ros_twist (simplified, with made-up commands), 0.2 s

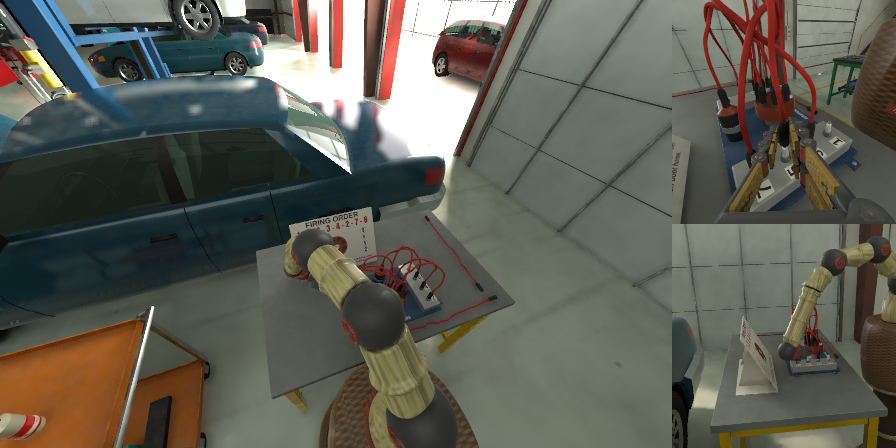R 487 -58 106, -48 -81 -34, -86 51 -1, 17. Base. Camera 58 168 1009, 66 -23 -71, -32 -95 0

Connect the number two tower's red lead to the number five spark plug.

twist: {linear: {x: 0.002, y: 0.001, z: -0.033}, angular: {x: 0.00, y: 0.00, z: 0.00}}
gripper: {position: 0.000}
cmd_vel: {linear: {x: 0.000, y: 0.000}, angular: {z: 0.00}}
